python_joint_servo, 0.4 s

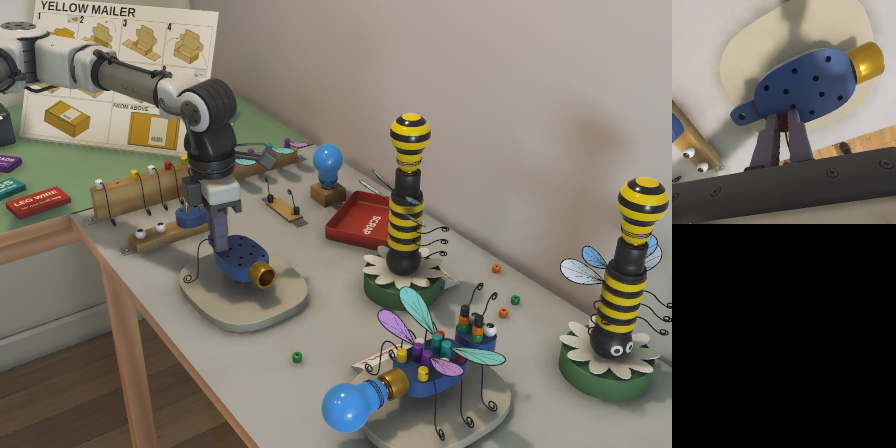R joints -57 86 96 128 -84 -88 121, 614 -46 847, 0 0 -100, -20 -98 0, 11. Torso joints 633. Base. Camera 134 -984 1493, 52 69 -51, 80 -60 0
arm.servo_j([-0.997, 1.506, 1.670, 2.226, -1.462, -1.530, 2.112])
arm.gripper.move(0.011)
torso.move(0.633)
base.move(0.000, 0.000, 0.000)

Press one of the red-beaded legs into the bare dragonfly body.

arm.servo_j([-0.997, 1.504, 1.667, 2.222, -1.469, -1.532, 2.117])
arm.gripper.move(0.000)
torso.move(0.632)
